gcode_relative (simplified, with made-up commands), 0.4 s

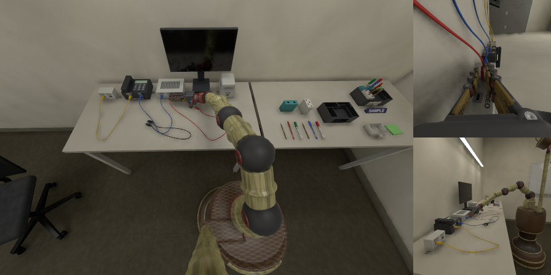R 804 421 43, 20 96 -19, 2 19 98, 17. Base. Camera 46 192 805, 48 -2 -88, -3 -100 0

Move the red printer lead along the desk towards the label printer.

G91 G1 X-7.0 Y-17.7 Z17.2 A-0.5 B0.1 C0.6 S16.9
M100 (base) -0.3 -0.1 0.0
